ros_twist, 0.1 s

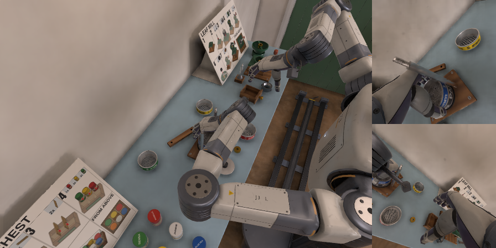R 380 -177 1093, -1 -12 -99, 100 -8 0, 92, tips 15 -7 125, 21 100 125, 4 101 125, -13 100 122, -28 100 104. L 500 34 919, -2 13 -99, -100 -1 2, 80, tips 16 0 124, 21 -94 126, 5 -96 125, -12 -93 122, -28 -93 108. Base. Camera 311 505 1657, 33 -52 -79, -87 -50 -3

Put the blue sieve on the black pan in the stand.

right_twist: {linear: {x: 0.000, y: 0.000, z: 0.000}, angular: {x: 0.00, y: 0.00, z: 0.00}}
right_gripper: {position: 0.092}
right_thumb: {thumb_x: 0.000, thumb_y: 0.000, thumb_z: 0.000}
right_index: {index_x: 0.000, index_y: 0.000, index_z: 0.000}
right_middle: {middle_x: 0.000, middle_y: 0.000, middle_z: 0.000}
right_ring: {ring_x: 0.000, ring_y: 0.000, ring_z: 0.000}
right_little: {little_x: 0.000, little_y: 0.000, little_z: 0.000}
left_twist: {linear: {x: 0.000, y: 0.000, z: 0.000}, angular: {x: 0.00, y: 0.00, z: 0.00}}
left_gripper: {position: 0.094}
left_thumb: {thumb_x: 0.000, thumb_y: 0.000, thumb_z: 0.000}
left_index: {index_x: 0.000, index_y: 0.000, index_z: 0.000}
left_middle: {middle_x: 0.000, middle_y: 0.013, middle_z: 0.000}
left_ring: {ring_x: 0.000, ring_y: 0.000, ring_z: 0.000}
left_little: {little_x: 0.000, little_y: 0.000, little_z: 0.000}
cmd_vel: {linear: {x: 0.000, y: 0.000}, angular: {z: 0.00}}
